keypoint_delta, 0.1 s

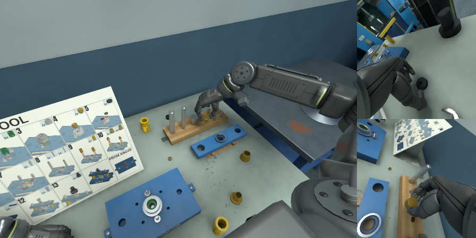R 100 441 441, 0 100 1, -100 0 6, 20, tips 12 21 105, 20 53 105, 6 52 105, -8 35 47, -18 35 43. L -293 544 53, 0 100 0, -100 0 3, 26, tips 13 -13 90, 13 -66 91, 5 -36 63, -8 -34 56, -18 -32 50. Base. Head -27 46. Camera 556, 0 72 69, 100 0 0

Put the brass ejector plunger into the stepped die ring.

R491508440485501504515501491t501511498i499494498m500494498r500499501l500499501 L500500500504500500495500500t501500499i500499500m500500500l500500500 B500500500
